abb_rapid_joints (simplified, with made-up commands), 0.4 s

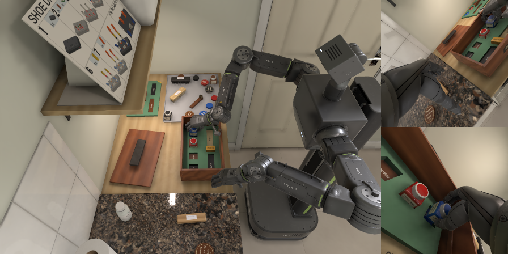R joints 101 20 -120 98 43 -71 92, 602 -79 57, 21 -26 -94, 98 2 21, 35, tips 13 16 104, 20 64 105, 5 64 105, -9 35 47, -18 35 43. L joints -15 118 17 124 91 -43 36, 468 285 191, 0 0 -100, -97 25 0, 81, tips 13 10 103, 18 -89 104, 3 -90 105, -11 -90 102, -24 -88 86. Torso joints 734. Base. Camera 576 732 1088, 3 -63 -78, -100 -1 -3
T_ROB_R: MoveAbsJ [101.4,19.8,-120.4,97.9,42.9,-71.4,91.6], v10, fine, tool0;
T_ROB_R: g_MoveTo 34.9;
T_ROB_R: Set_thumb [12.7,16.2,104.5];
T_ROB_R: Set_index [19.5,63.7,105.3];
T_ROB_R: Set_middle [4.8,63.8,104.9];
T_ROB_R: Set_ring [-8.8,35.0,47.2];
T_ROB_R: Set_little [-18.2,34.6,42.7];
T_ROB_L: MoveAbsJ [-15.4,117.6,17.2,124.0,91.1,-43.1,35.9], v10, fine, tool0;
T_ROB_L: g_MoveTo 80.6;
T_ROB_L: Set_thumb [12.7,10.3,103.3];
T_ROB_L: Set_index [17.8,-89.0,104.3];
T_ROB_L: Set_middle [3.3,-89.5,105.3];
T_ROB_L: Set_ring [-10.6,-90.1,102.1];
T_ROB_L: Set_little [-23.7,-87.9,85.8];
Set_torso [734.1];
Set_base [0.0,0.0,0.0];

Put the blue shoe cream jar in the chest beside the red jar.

T_ROB_R: MoveAbsJ [100.9,19.8,-120.5,97.1,43.2,-70.3,90.5], v10, fine, tool0;
T_ROB_R: g_MoveTo 20.4;
T_ROB_R: Set_thumb [12.7,37.2,98.5];
T_ROB_R: Set_index [18.7,52.6,103.4];
T_ROB_R: Set_middle [5.7,53.8,101.9];
T_ROB_R: Set_ring [-8.9,35.2,47.1];
T_ROB_R: Set_little [-17.9,34.7,42.6];
